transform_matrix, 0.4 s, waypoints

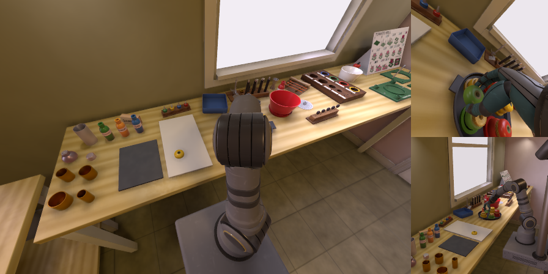R 463 -205 95, 0 1 -100, 89 -46 0, 38, tips 12 13 104, 20 64 105, 6 64 105. Base. Camera 12 130 613, 61 -24 -76, -36 -93 0
matrix: 0.457 0.889 0.002 0.463 0.889 -0.457 0.006 -0.205 0.007 -0.001 -1.000 0.095; gripper: 0.038; thumb: 0.012 0.013 0.104; index: 0.020 0.064 0.105; middle: 0.006 0.064 0.105
base: 0.000 0.000 0.000

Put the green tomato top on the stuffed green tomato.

matrix: 0.540 0.842 -0.001 0.431 0.842 -0.540 -0.003 -0.254 -0.003 0.001 -1.000 0.082; gripper: 0.024; thumb: 0.013 0.020 0.103; index: 0.020 0.060 0.105; middle: 0.005 0.061 0.105
